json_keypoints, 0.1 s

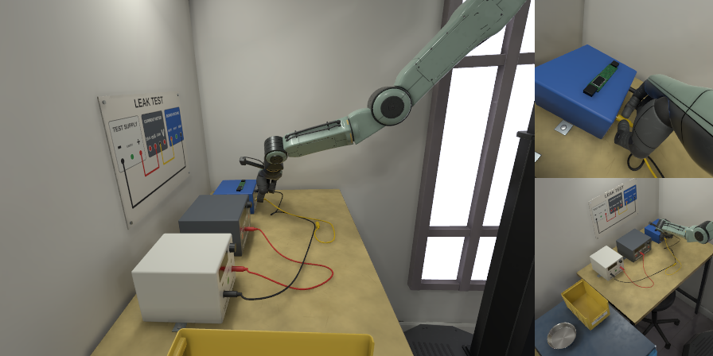R 744 -148 42, 22 2 -98, 8 -100 0, 0, tips 22 44 129, 24 67 131, 8 54 76, -13 52 67. Camera 567 820 457, 14 -94 -32, -99 -13 -5
{"arm": {"points": [717.3, -150.5, 158.6, 743.0, -137.7, 41.6, 744.7, -157.6, 41.5], "thumb": [22.4, 43.5, 129.0], "index": [24.5, 67.2, 131.3], "middle": [8.3, 54.3, 75.9], "ring": [-13.4, 51.8, 67.4]}}

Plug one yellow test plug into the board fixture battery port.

{"arm": {"points": [724.8, -149.1, 160.9, 750.9, -136.1, 44.1, 752.7, -156.0, 44.0], "thumb": [26.0, 58.7, 121.0], "index": [28.4, 49.2, 119.2], "middle": [8.3, 54.3, 75.5], "ring": [-13.4, 51.8, 66.7]}}
